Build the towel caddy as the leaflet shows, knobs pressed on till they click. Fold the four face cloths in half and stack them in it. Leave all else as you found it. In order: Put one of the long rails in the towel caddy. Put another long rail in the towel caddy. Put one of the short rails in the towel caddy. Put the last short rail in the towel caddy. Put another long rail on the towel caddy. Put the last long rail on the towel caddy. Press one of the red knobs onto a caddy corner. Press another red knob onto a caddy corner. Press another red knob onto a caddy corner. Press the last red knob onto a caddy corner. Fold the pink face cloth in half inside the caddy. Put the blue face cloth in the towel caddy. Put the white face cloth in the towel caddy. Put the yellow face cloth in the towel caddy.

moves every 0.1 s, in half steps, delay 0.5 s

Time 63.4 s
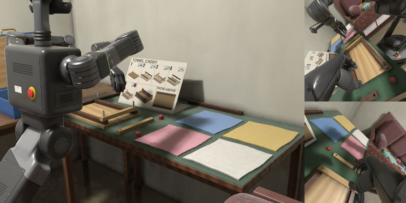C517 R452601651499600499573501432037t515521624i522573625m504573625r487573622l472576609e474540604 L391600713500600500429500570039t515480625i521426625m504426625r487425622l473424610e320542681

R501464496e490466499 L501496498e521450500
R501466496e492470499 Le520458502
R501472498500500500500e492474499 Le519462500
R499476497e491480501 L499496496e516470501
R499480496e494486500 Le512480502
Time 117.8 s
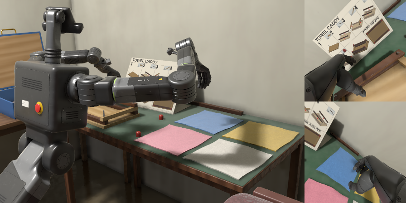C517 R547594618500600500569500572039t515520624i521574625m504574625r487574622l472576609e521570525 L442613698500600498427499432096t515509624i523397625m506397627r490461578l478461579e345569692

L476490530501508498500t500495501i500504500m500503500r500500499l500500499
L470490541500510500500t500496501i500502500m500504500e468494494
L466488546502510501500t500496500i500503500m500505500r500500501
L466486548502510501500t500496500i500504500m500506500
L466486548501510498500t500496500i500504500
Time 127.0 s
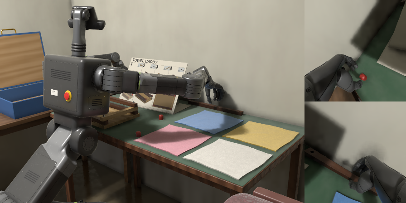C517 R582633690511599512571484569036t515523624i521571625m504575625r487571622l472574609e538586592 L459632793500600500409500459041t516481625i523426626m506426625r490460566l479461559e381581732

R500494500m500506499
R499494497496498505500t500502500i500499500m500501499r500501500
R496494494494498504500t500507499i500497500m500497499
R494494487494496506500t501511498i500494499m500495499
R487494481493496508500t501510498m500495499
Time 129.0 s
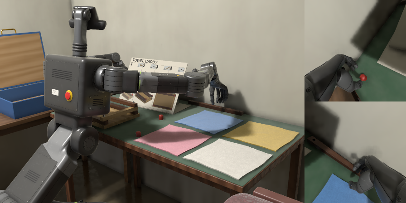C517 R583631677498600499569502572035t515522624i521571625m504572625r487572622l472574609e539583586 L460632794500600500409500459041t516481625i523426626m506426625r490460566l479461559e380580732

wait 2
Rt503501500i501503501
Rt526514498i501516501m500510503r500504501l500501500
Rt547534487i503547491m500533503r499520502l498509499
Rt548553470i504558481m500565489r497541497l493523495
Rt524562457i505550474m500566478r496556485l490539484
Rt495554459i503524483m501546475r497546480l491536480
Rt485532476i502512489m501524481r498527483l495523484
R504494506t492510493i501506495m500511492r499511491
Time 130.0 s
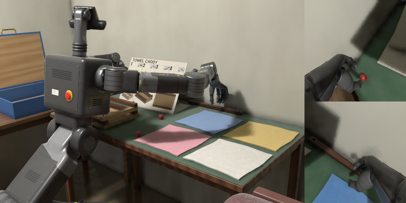C517 R583631678498600499569502572036t530528624i521581626m504577627r487575622l472574609e539583586 L460632794500600500409500459041t516481625i523426626m506426625r490460566l479461559e380580732

Rt498496507i501501500m499491504r499502498l499504497
Rt494489514i502493506m500438505r502460514l501487509
Rt484483517i502482512m500407471r505414493l509442514
Rt476483513m501422443r507410457l517418484
Rt480487506i502489506r506446438l514436457
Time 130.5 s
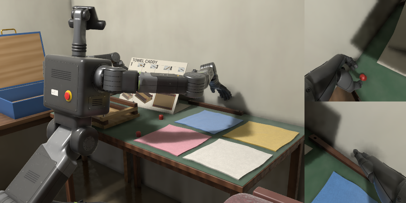C517 R582632676497600497569504572017t559602574i526633606m505635618r484634608l461619589e539583586 L459632793500600500409500459041t516481625i523426626m506426625r490460566l479461559e380580732

Rt488494502i501492504r502487455l510474454
Rt496497500m500500493l504497479
Rt500498500m500501495l501500495
Rl501500497
R498502499t500498500l500500498 L499502497
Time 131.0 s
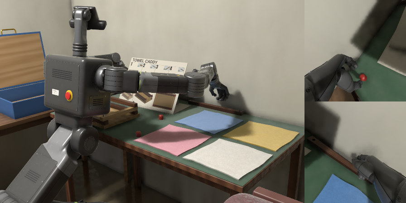C517 R583631678498600499569502572000t540584594i528616618m505540582r490540588l471547591e539583586 L460633794500600500409500459041t516481625i523426626m506426625r490460566l479461559e380581732

R501504498m500500499l500500498 L497504497
R501508498497502501500l500501499 L495506496
R503508499 L495506496
R502510501 L497508497
R503510499 L497508495
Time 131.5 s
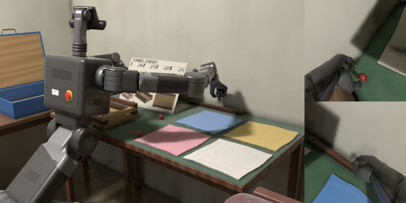C517 R583631678498600499569502572000t533579594i529610621m505541564r490538559l478537556e539583586 L460632794500600500409500459041t516481625i523426626m506426625r490460566l479461559e380580733

R503510499 L497508495
R503508499 L495510496
R503508499499500502500 L497510497
R500510500 L497508497t499499500i500501500
R500510500 L499508497
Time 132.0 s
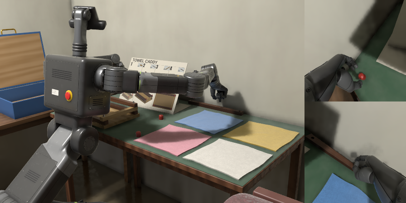C517 R584634678497600498569504572000t532578594i529610621m505541564r490538559l478538554e539584587 L459635793500600500409500459041t516481625i523426626m506426625r490460566l479461559e379581732

R500510500498502499500 L498508499
R501510498 L499508497
R500510500 L499508497t500499500m500501500
R501510498 L499510497
R499510497 L499508497
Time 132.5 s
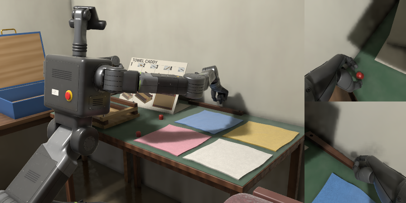C517 R584637678497600497569505572000t532578594i529610621m505541564r490538559l478538554e539585588 L459638793500600500409500459040t515481625i523426626m506426625r490460566l479461559e379583732

R499510497 L499508497
R499510497 L499506497
R499510497 L499506497
R499508497i500499500
R499506497
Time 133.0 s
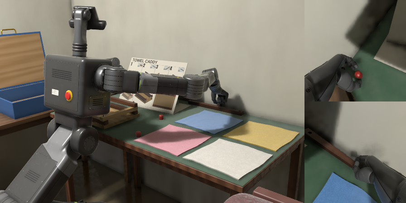C517 R585640678497600496570505571000t532578594i529610621m505541564r490538559l478538554e538586589 L459641793500600500409500459038t515480625i523426626m506427625r490460566l479461559e379584732

hold
R498500499
R498498499i500499500
hold
Ri500499501
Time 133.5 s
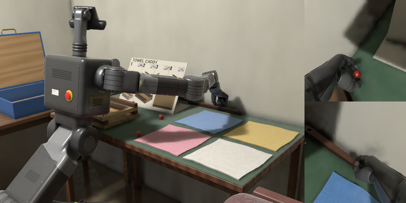C517 R585643678497600496570505571000t532578594i529611621m505541564r490538559l478538554e538587589 L459642793500600500409500459038t515480625i523426626m506427625r490460566l479461559e379586732

Ri500498501
Ri500499501
hold
Ri500499500 L496496494
L494494492
hold
L497494497
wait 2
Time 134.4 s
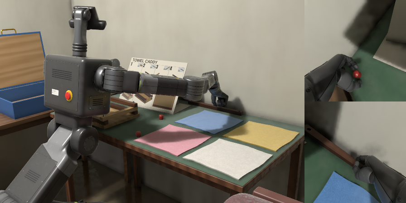C517 R585643678497600496570505571000t532578594i529610622m505541564r490538559l478538554e538587589 L459642793500600500409500459038t515480625i523426626m506427625r490460566l479461559e379586732

hold
Ri500501500
R495498496
R494498494 L500498500t500499500i500501500m500501500
R492498491
R490498491 L500500500
R490498491 L499500502
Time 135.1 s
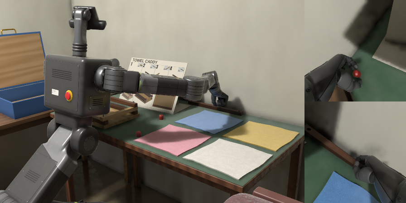C517 R585643678497600496570505571000t532578594i529609621m505541564r490538559l478538554e538587589 L458642792500600500409500459038t515480625i523426626m506427625r490460566l479461559e377585732

R490498491 Lt500499500i501501500m500501500
R491498489 L502498501
R491498489 L502498501i500501500
R490496491
R490496491i500499500
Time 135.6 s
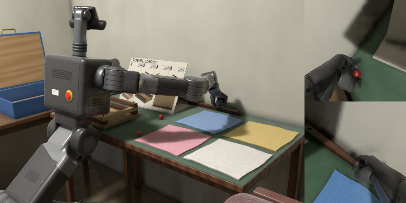C517 R583644676497600496570505571000t532578594i529610621m505541564r490538559l478538554e538587588 L458642792500600500409500459037t515479625i523427626m506428625r490460566l479461559e378585732

R490498491
R490498491
hold
R495498496i500499501 L498498499
R497498497
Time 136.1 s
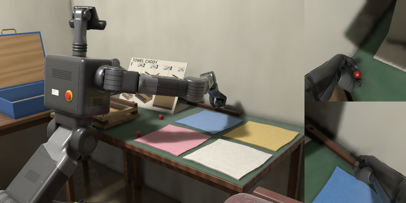C517 R581643674497600496570505571000t532578594i529610621m505541564r490538559l478538554e539587584 L459642793500600500409500459035t515479625i524428626m506428625r490460566l479461559e379586732

hold
hold
R500492500 Lt500494500i500505500m500504500
R501488503 Li500506500m500505500
R500480506 Lt500494500i500506500m500505500
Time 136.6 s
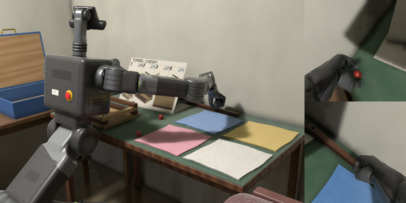C517 R580644673497600496570505571000t532578594i529610621m505541564r490538559l478538554e539587582 L459642793500600500409500459035t515479625i523428626m506428625r490460566l479461559e379586732

R498476508 Lt500494500i500506500m500505500
R496474507503502499500i500501499 Lt500495500i500506500m500505500
R494476506503504499500 Lt500495500i500506500m500505500
R494476506 Lt500500499i500501499m500505500
R493474508500502500500 L499498497m500503500
R493474508501504498500 Lt501485496i499508498m500504498r500500499
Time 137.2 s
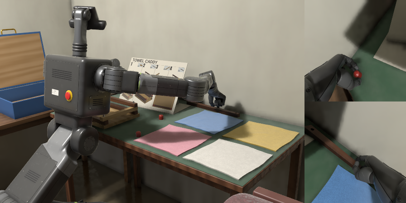C517 R580642673497600496570505571000t532578594i529609622m505541564r490538559l478538554e539587583 L459642793500600500409500459024t515473625i523434626m506433625r490460566l479461559e380586732

R491474508 Lt502474492i498513497m500508496r500500497l500500497
R492476506501502498500 Lt502474492l501500497
R494476504500504500500 Lt503477492i498513495m500509495r500500497
R496480505 Li498514495m499510495r500500497l501499498
R497486503 Lt503477492l501499498
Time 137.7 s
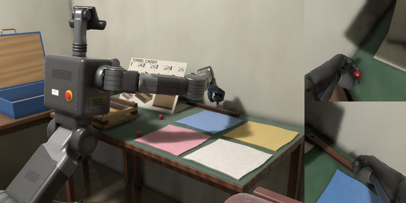C517 R579636676497600497572504570000t532578594i529610621m505541564r490538559l478538554e539585584 L459642793500600500409500459019t515472625i524437625m506439626r490460566l479461559e380586732

Li497514495r500500497l500500498
Lt503476491r500500497l500500498
Lt504476491i496515495m500510496l500500498
Lt504475491r500499497l500499498
Lm500511495l500499498
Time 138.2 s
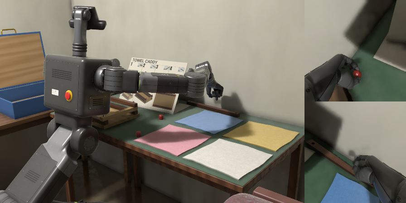C517 R578630678498600498574503567000t532578594i529610621m505541564r490538559l478538554e539583585 L459642793500600500409500459015t515468624i525438626m506438625r490460562l479461556e380586732

Rt500498503i500500501m500499501 Li497516494
Rt499485516i498499502m500497512r500498504l500499501 Lr500499499l500499499
Rt494456531i495497503m500510541r500496524l502495514
Rt489429528i493495502m499542557r498525557l500506541 Lt504475490r499498499
Rt487432515m499565547r497560558l496541552
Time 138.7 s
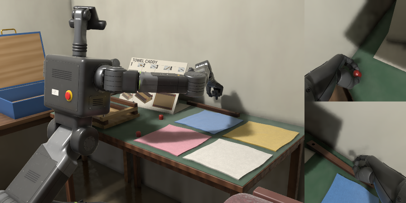C517 R578630678498600498574503567000t532578594i529610621m505541564r490538559l478538554e539582586 L459642793500600500409500459014t514468624i524438626m505439625r490460558l479460553e380586732

Rt488452501m499556522r498572536l493570533
Rt492474496m499530503r499550507l496557509
Rt496487497m500511499l496531493
Rr500506498l499509496
Rt499497499
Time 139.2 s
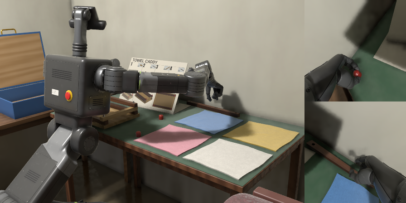C517 R578630678498600498574503567022t528540623i524607624m505548604r490534586l479532571e539582586 L459642793500600500409500459014t514468624i524438626m505439625r490458556l478458551e380586732

Rt499502501i500501500m500498500r500499500l499503498
R498498499503500499500r500497500 Lt504474490i497517494
R497498503t500501500i500502499m499500500r500499500l500502499
R498500506t500504501i500498500m500496500r500496500l500499501 Lt504473489i497518493m500512494
R498502506t500506502m500498500r500494500l500495503 Lt504472489i496518493
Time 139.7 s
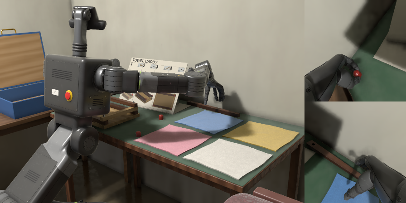C517 R578630678498600498574503567096t516489623i521602626m504605626r487606622l473599605e539582586 L459642793500600500409500459014t515468624i524438626m505439625r490457556l478458551e380586732

R498502506501500498500t500515503i499494502m500495500r500493500
R496502505t500504500i500496500r500496500l500499500 Lt505471488m500513494
R497500503503500499500t500500499i500496500m500495500r500495500l500497501
R497500503i500499499m500495500l500497502
R499500504t500504499i500498499m500495500r500494500l500496502
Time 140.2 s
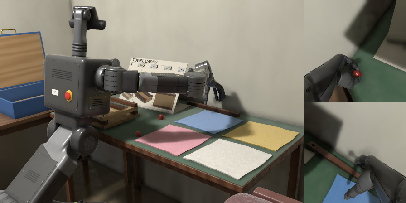C517 R578630679498600499574502567096t515491624i521602625m504604625r488604621l472604603e539583586 L459642793500600500409500459014t515468624i525438626m506439625r490457556l478458551e380586732

R498500506501500498500t500505499i500496500m500495500l500498501
R498502506t500508500i500496500m500495500r500495500l500497501
R498500506503500499500t500503500i500495500m500495500r500496500l500496501
R499500504503502499500t500503500m500495500r500495500
R499500504t500503500i500496500m500495500r500495500l500496501
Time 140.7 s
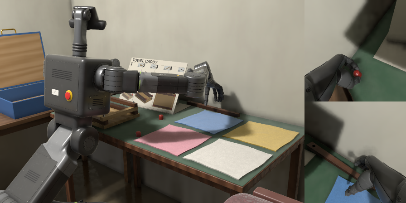C517 R577631680499600500574501567083t515498626i521596626m504597625r488595621l472595607e539583587 L459642793500600500409500459014t515468624i524438626m506439624r490457556l478458551e380586732

R496502505501500498500t500507500i500495500m500495500r500495500l500494501
R496502505t500503500i500495500m500495500r500495500
R496500505501500498500t500507500i500496500m500495500r500495500l500495500 Lt503471488i497519492m499512495
R498500506503500499500t500503500i500495500m500495500r500495500l500497500
R498500506503500499500t500508500i500495500m500495500r500495500l500497500
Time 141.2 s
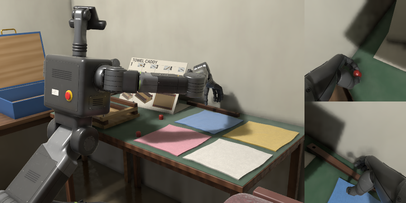C517 R577632682500600501574499567070t515505625i521589625m504589625r488588621l472590609e539584588 L459642793500600500409500459014t515468624i524438626m506439624r490457556l478458551e380586732

R499502504t500503500i500495500m500495500r500495500l500496500
R499500504501500498500t500503500i500495500m500495500r500495500
R499502504t500504500i500495500m500495500r500495500l500497500
R499500504503500499500t500505500i500495500m500495500l500496500
R499502502i500495500
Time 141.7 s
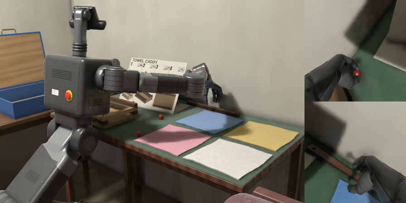C517 R577633684502600502574498567055t515512625i521583626m504582625r488580621l472582610e539584589 L459642793500600500409500459014t514468624i525439626m505439625r490457556l478458551e380586732

R501500503t500507498i500496499m500497499
R503502505t501512497i500493499m500496499 Lt506471488
R504502506t500501500i500499500m500499500
R504504506m500501501
R504504506
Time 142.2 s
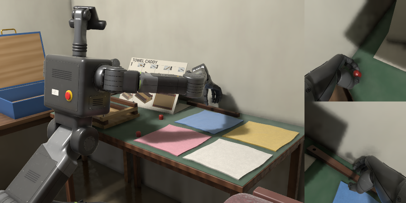C517 R577634685502600503574496567041t515519625i521575626m504574626r488573621l472577610e538585590 L459642793500600500409500459013t514468624i525439626m505439625r490457556l478458551e380586732

R504504506t500497500m500501500
R505504504i500501500
R503504503t500499500
R503506503
R501508503
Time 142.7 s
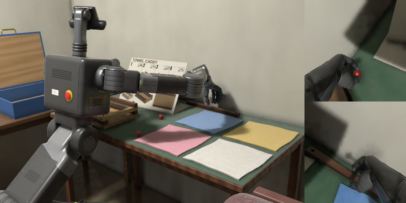C517 R578635687502600503574496567031t515525624i521570625m504571625r488572621l472575610e538585592 L459642793500600500409500459013t515468624i525439626m505440625r490457556l478458551e380586732

R500508500 Li495519492
R499508497
R499508497
R499508497
R501508498
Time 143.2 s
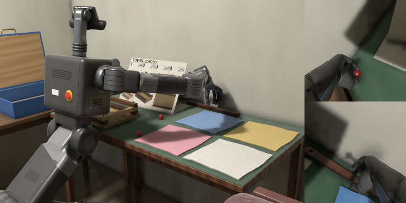C517 R579637688502600503574496567035t515522624i521572625m504572625r488572621l472575610e538586594 L459642793500600500409500459013t515468624i525439626m505440625r490457556l478458551e379586732

R499508497
R499508497
R498508499
R498508499
R498504499
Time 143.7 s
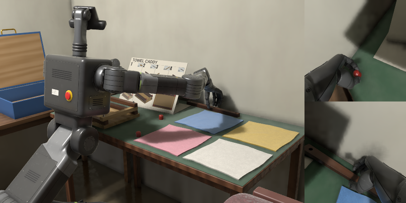C517 R580639689503600503574496567035t515522624i521572625m504572625r488572621l472575610e537587594 L459642793500600500409500459014t515468624i523438626m505440624r490457556l478458551e379586732

hold
hold
R499498497t500501500
Rt500505500i500495500m500495500r500496500l500496500
hold
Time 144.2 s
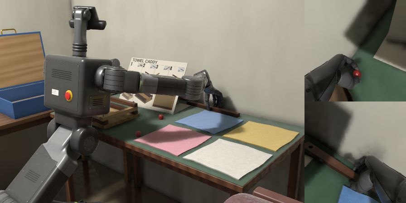C517 R580642689502600503574496567035t515522624i521572625m504572625r488572621l472575610e537588594 L459642793500600500409500459014t515468624i523438626m505440624r490457556l478458551e379586732

Rt500505500i500495500m500495500r500496500l500496500
Rt500504500i500495500m500495500r500496500l500495500
Rt500504500i500495500m500495500r500496500l500494500 Lt503471488m501511495
Rt500504500i500495500m500495500r500496500l501494500
Rt500506498i500497499m500499499r500494500l501494500
Rt502518494i500492497m500497498
Rt503528489i499487495m500494497r500497499
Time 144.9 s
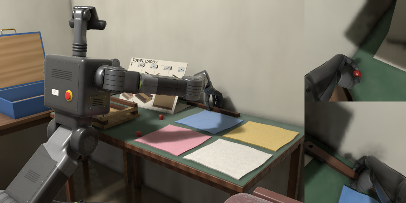C517 R580643689503600503574496567026t515526624i521567625m504567625r488568621l472571610e537589594 L459642793500600500409500459014t515468624i523438626m505440624r490457556l478458551e379586732

Rt503529489i499486495m500493497r500496498
Ri499485495m500492497r500495498l500499500
Rr500496499
hold
hold
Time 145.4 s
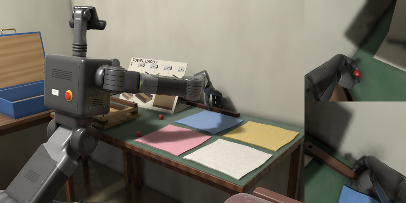C517 R580643689503600503574496567020t515529624i521563625m504564625r488563622l473562610e537589594 L459642793500600500409500459014t515468624i523438626m506440625r490457556l478458551e379586732

hold
R501494498 L499494497
R499484496 L499482497
R500472494 L498466499
R506460487 L496446499
R513456479t500527489i500484494r501496499 L492434498
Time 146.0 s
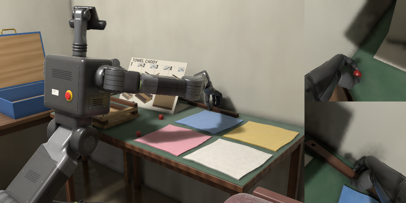C517 R580643689503600503574496567018t516530624i520564625m504564625r487563622l473561610e537589594 L459642793500600500409500459014t515468624i523438626m506440625r490457556l478458551e379586732

R521462469 L485430493500502500500e488464505
R529470463 L478432491500504500500
R532476460 L471436486500506500500
R532478460 L464442482499506502500
R528478459 L460444481500508500500
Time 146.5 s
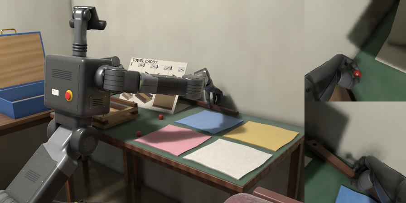C517 R580638687503600503574496567018t516531624i520564625m504563625r487563621l473561610e538587593 L458637793500600500409500459014t515468624i523438626m506440625r490457556l478458551e379583732

R520476456 L458446480498510499500
R504472455 L457448478498510499500
R489470456 L457448476500512500500
R477470459 L455456471500520500500
R470472463 L456464467500526500500
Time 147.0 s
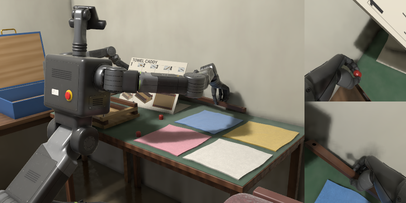C517 R587631679503600503574496567018t516531624i521564625m504563625r488563622l473561610e539584587 L453620791500600500407500462014t515468624i523438626m506440625r490457556l478458551e371575733

R465472464 L460474468500530500500
R465472464t499527490i500484495 L466482468498532499500
R466472462 L468488469497532501500e484494497
R468472462 L471488467499532502500
R466470462 L471488467500532500500
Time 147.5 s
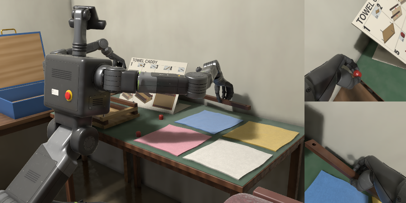C517 R588625668503600504574496567018t516531624i521564625m504563625r488563622l473561610e540581576 L442608785500600500404500473014t515468624i523438626m506440625r490457556l478458551e359572732

R465468464 L470490469500534500500
R465472464 L468492469498534499500
R467474464 L470492469498532499500
R467472464 L470490469500532500500
R467472464 L470490469499532502500
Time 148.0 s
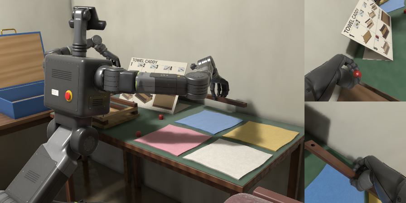C517 R580619659503600503574496567018t515530624i521564625m504563625r488563622l473561610e539579564 L433604777500600500400500500014t515468624i523438626m506440625r490457556l478458551e352571730

R474478471 L470490469499532502500
R481484479 L470490469500532500500
L470490469500532500500
L470490469498532499500t502471488
L470490469497532501500
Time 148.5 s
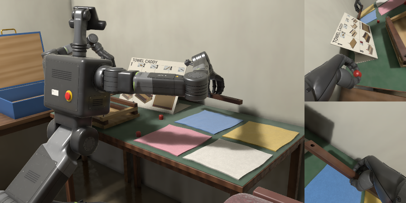C517 R571612650503600504574496567018t515530624i521563625m504563625r488563622l473561610e536577554 L425602770500600500404500530014t515468624i523438626m506440625r490457556l478458551e349572729

Rr500495498 L472490470499530502500e494490498
L476492476500524500500
L483494482500518500500t503479493i498516495m500508497
Lt504480494i498515495
hold
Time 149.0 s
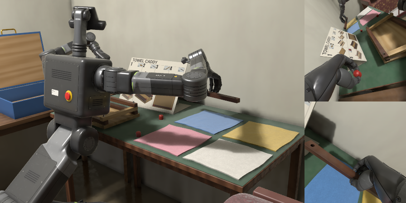C517 R567609645503600503574496567018t515530624i521563625m504563625r488563622l473561610e535576550 L418599762500600500417500556014t515468624i523438626m506440625r490457556l478458551e346572728

Lt504479493
hold
L499496497
B496499500
B486496500
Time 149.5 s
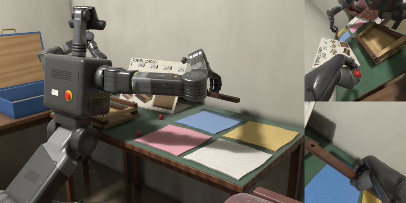C517 R567609645503600503574496567018t515530624i521563625m504563625r487563621l473561610e535576550 L413598757500600500429500570014t513468624i525439626m507439625r490457556l478458551e344571728

Lt505479493 B472492500
B460488500
B450485500
R498496493 B446484500
Rt499527489m501493498 Lt505477492i496516494m499508496 B445484500
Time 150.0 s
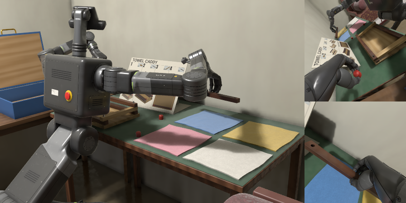C517 R567609645502600503574496567018t515530624i521563625m504563625r487563621l473561610e535576549 L413599756499600500429500570015t513469625i525439626m507439625r490457556l478458551e344571727

B449485500
Lt505476492 B458487500
Lt504476491 B470491500
R501500504498500499500 Lt503475491m500508497 B484495500
R502500507 Li498517493
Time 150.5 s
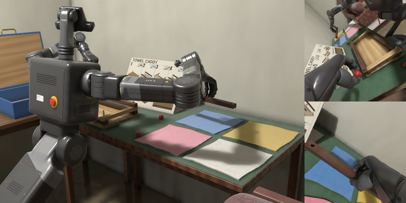C517 R556608620503600504574496567018t515530624i521563625m504563625r487563621l473561610e525575528 L402598732500600500429500570015t514469625i525439626m507439625r490457556l478458551e334571706

L501504509t503474490i498518493
Li497518493m500509496
Lt503473490
Li496518493
Lt504472489
